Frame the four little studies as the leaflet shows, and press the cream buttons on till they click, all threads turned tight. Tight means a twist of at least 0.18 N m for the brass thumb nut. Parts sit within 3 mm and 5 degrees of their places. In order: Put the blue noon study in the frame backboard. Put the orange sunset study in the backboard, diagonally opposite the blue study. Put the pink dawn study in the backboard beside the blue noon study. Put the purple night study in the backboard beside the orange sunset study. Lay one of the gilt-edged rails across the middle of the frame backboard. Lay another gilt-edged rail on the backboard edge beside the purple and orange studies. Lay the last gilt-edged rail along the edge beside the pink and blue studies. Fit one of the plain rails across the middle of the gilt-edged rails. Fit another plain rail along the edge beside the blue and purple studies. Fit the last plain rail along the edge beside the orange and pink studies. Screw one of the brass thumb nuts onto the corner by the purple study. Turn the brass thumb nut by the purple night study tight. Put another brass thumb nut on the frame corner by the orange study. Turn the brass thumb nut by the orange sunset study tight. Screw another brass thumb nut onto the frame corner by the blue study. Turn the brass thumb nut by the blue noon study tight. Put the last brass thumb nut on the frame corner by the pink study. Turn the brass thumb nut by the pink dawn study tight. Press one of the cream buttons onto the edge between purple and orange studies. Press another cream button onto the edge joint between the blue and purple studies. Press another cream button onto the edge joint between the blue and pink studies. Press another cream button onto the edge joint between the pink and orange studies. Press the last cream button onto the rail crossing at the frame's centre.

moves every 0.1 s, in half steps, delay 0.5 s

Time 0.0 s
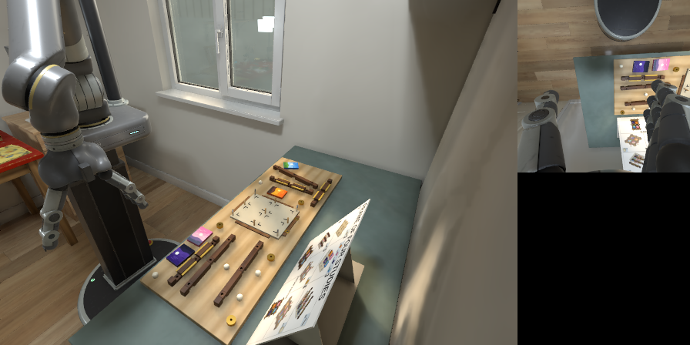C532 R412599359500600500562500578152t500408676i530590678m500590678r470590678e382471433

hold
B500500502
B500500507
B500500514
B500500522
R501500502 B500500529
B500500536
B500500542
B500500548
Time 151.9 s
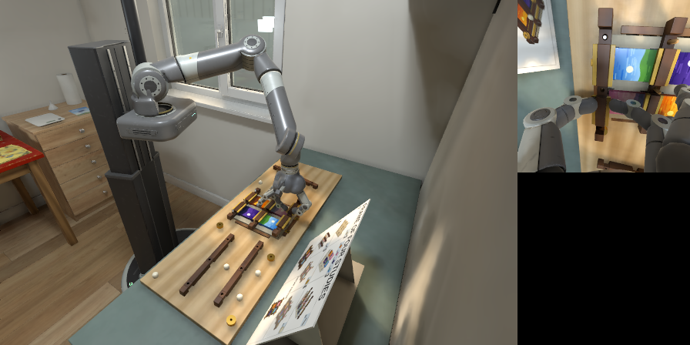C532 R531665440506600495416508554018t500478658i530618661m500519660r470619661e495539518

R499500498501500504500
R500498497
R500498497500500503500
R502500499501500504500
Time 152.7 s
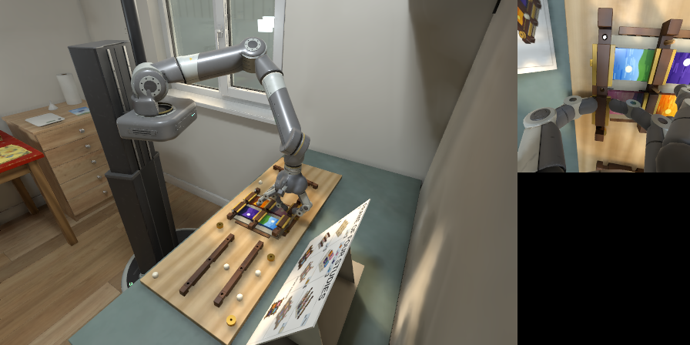C532 R531665440501600496416503554018t500478658i530618661m500518660r470619661e495540517

hold
R498500501
hold
hold
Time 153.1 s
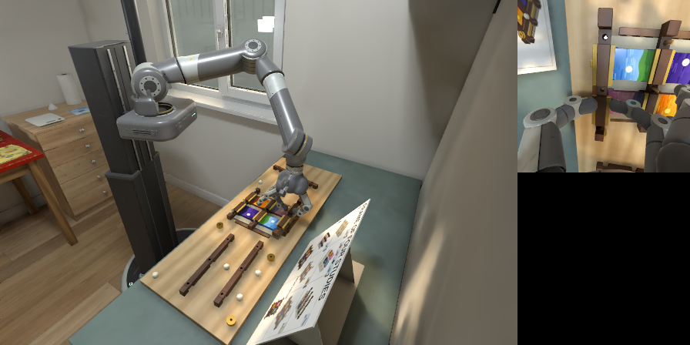C532 R531665440499600497416501554018t500478658i530618661m500518660r470619661e496541517

hold
R500502500
R500506500
R500512500
R500518500
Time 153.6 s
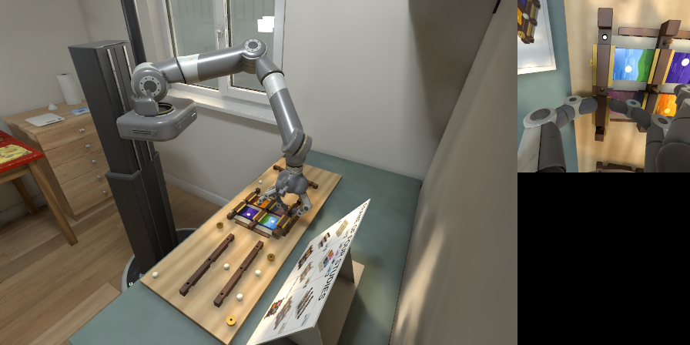C532 R531665441499600497416501554018t500478658i530618661m500518660r470619661e496541517

R500522500
R500522500
R499516498
R500508500
R500502500
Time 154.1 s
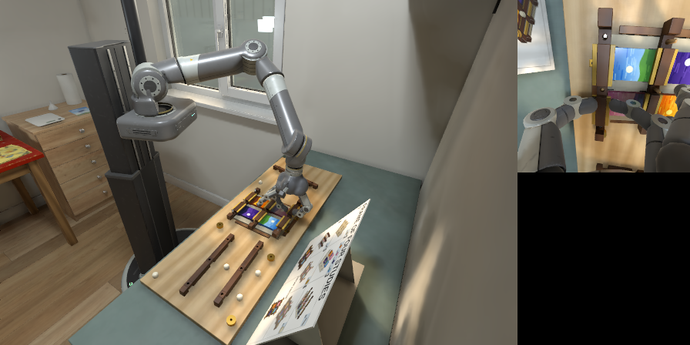C532 R531667441499600497416501554018t500478658i530618661m500518660r470619661e496542517

hold
hold
Rt500502499m500496498
Rt500500501m500499500
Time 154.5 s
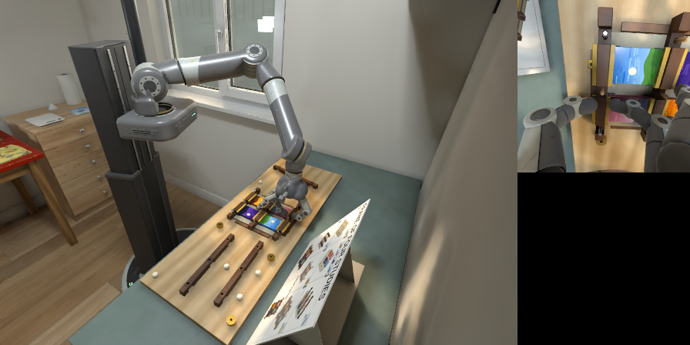C532 R531671440499600497416501554018t500478658i530618661m500519660r470620660e497545516

Rt500499500m500501500
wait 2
R500500500
R500490500t500496500m500503500
R500476500t500495500
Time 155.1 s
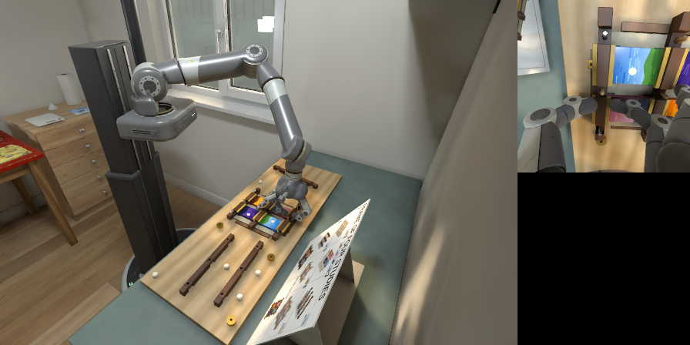C532 R531671441499600497416501554018t500478658i530618661m500519660r470620660e497545516

R500454500t500498500i500503498m500503500r500502499
R501440507500498500500i500504497r500504498e489464515
R504454526501486502500r500504497e487470525
R510478550501474502500i500503498
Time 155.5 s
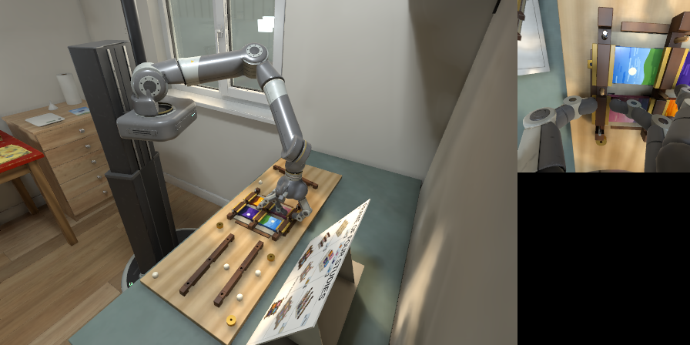C532 R531671441499600497416501554019t500477657i530618661m500519660r470620660e497545516

R516494582500458500500
R523498611500442500500i500502499
R524500630501432502500
R524502639501428502500
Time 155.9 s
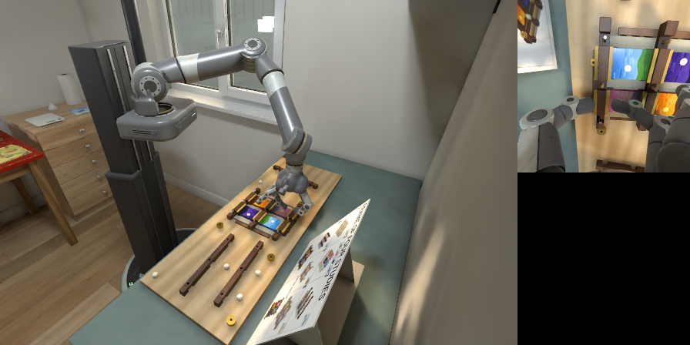C532 R531662441499600497415501553025t500474657i530621660m500523660r470622659e495539518

R527502639503426500500
R527502639503426500500
R527506636501428502500
R526510632501432502500
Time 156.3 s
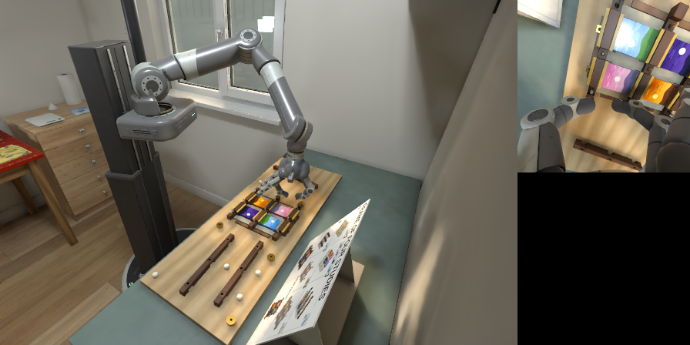C532 R534659458500600497403501524025t500475657i530624657m500523660r470624657e490533528

R521514612501442502500e481508533
R515516583503456500500e489512523
R508514549503474500500
R504510523503488500500
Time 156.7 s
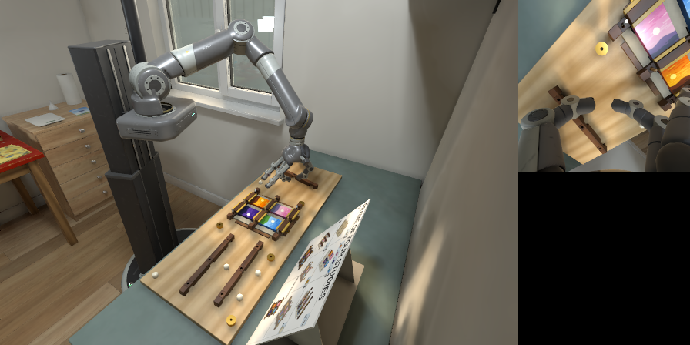C532 R540659489501600499405500468025t500475657i530625657m500523660r470624657e482527540

R501508507
R500504500500500500500
hold
hold
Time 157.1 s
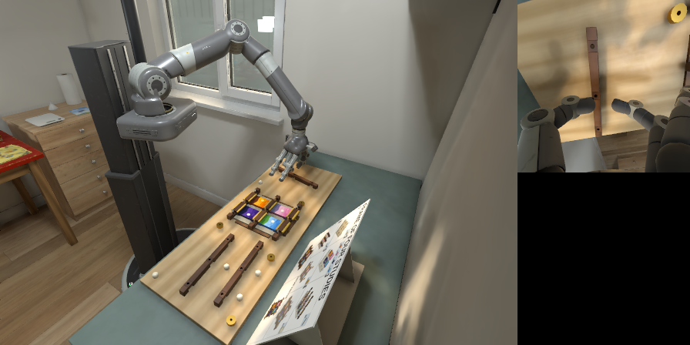C532 R544662513500600499428499430025t500475657i530625657m500523660r470624657e477528547

hold
hold
R499504498
R499508498500502500500
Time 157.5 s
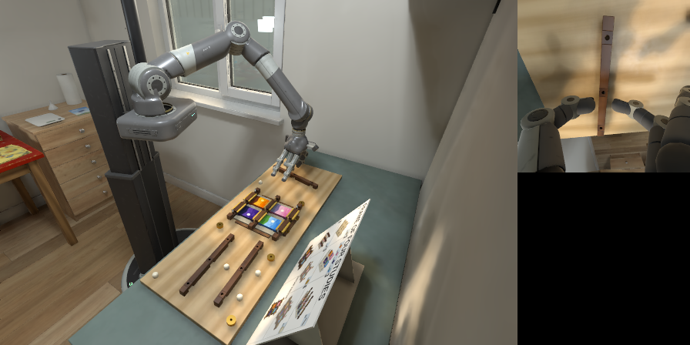C532 R545664516500600500432500426025t500475657i530625657m500523660r470624657e478530548

R499518498
R500528500
R500532500
R500530500
R500522500
